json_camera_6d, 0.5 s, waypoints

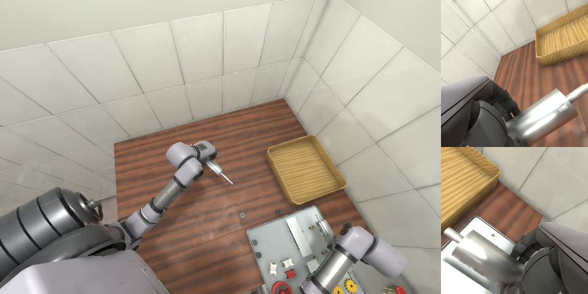R 438 373 659, -38 53 76, 87 -7 49, 37, tips 14 22 124, 23 73 125, 5 74 126, -12 42 56, -28 40 51. L -54 59 780, 0 46 89, -68 65 -33, 37, tips 13 -16 124, 22 -67 126, 5 -68 126, -12 -43 55, -28 -40 51. Base. Head 43 63. Camera 939, 0 -45 -89
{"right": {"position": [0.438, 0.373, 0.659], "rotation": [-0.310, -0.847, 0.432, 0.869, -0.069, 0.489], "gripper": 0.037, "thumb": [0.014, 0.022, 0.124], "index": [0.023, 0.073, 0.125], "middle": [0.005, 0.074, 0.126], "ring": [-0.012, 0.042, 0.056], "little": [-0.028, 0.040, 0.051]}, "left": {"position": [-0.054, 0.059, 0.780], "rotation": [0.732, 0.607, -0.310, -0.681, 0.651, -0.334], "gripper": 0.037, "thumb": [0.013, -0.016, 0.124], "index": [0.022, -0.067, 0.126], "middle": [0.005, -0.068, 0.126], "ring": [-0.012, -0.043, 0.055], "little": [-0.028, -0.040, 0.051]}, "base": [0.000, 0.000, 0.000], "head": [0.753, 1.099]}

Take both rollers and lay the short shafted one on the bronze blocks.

{"right": {"position": [0.439, 0.371, 0.657], "rotation": [-0.311, -0.847, 0.431, 0.869, -0.070, 0.489], "gripper": 0.022, "thumb": [0.021, 0.069, 0.102], "index": [0.021, 0.046, 0.117], "middle": [0.005, 0.048, 0.115], "ring": [-0.012, 0.042, 0.056], "little": [-0.027, 0.040, 0.051]}, "left": {"position": [-0.053, 0.057, 0.778], "rotation": [0.732, 0.607, -0.309, -0.681, 0.651, -0.335], "gripper": 0.022, "thumb": [0.020, -0.067, 0.102], "index": [0.020, -0.039, 0.114], "middle": [0.005, -0.044, 0.114], "ring": [-0.012, -0.043, 0.056], "little": [-0.027, -0.040, 0.051]}, "base": [-0.011, -0.015, -0.058], "head": [0.753, 1.099]}
